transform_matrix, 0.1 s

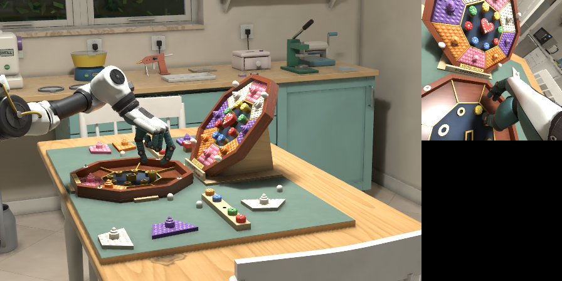R 419 -420 866, 0 0 -100, 36 -93 0, 35, tips 15 22 124, 24 72 126, 6 71 125, -10 40 59, -22 41 54. Base. Camera -989 -1455 1331, 83 51 -24, 52 -85 -2
matrix: 0.934 0.357 0.001 0.419 0.357 -0.934 -0.001 -0.420 0.000 0.001 -1.000 0.866; gripper: 0.035; thumb: 0.015 0.022 0.124; index: 0.024 0.072 0.126; middle: 0.006 0.071 0.125; ring: -0.010 0.040 0.059; little: -0.022 0.041 0.054
base: 0.000 0.000 0.000

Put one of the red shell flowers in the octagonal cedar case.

matrix: 0.934 0.357 0.000 0.399 0.357 -0.934 0.001 -0.461 0.000 -0.001 -1.000 0.877; thumb: 0.015 0.021 0.125; ring: -0.010 0.041 0.061; little: -0.021 0.039 0.057
